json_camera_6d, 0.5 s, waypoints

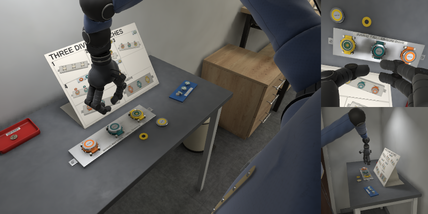R -180 -5 796, -1 76 65, -59 52 -62, 19, tips 0 -22 159, 15 20 160, -15 20 160. Base. Camera 1511, 0 -76 -65
{"arm": {"position": [-0.180, -0.005, 0.796], "rotation": [0.808, 0.388, -0.443, -0.589, 0.519, -0.620], "gripper": 0.019, "thumb": [0.000, -0.022, 0.159], "index": [0.015, 0.020, 0.160], "middle": [-0.015, 0.020, 0.160]}, "base": [0.000, 0.000, 0.000]}

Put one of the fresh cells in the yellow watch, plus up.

{"arm": {"position": [-0.033, -0.092, 0.899], "rotation": [0.830, 0.364, -0.423, -0.558, 0.542, -0.628], "gripper": 0.020, "thumb": [0.000, -0.022, 0.159], "index": [0.015, 0.020, 0.160], "middle": [-0.015, 0.020, 0.160]}, "base": [0.000, 0.000, 0.000]}
